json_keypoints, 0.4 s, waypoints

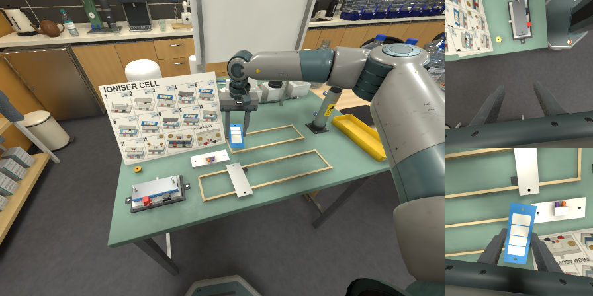R 648 -133 889, 0 0 -100, 12 99 0, 55. L 472 403 1115, 0 0 -100, -99 -15 0, 66. Base. Camera 136 -9 1335, 70 -9 -71, -13 -99 0
{"right": {"points": [647.7, -133.2, 1009.4, 643.1, -170.4, 889.4, 652.5, -96.1, 889.4]}, "left": {"points": [471.9, 403.3, 1235.2, 429.3, 396.3, 1115.3, 514.3, 409.6, 1115.1]}, "base": [0.0, 0.0, 0.000]}

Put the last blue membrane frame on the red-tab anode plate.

{"right": {"points": [537.4, -12.4, 1027.2, 515.0, -36.9, 907.5, 557.3, 11.2, 906.9]}, "left": {"points": [472.1, 403.4, 1235.1, 429.5, 396.3, 1115.2, 514.5, 409.6, 1115.1]}, "base": [-0.1, 0.1, 0.000]}
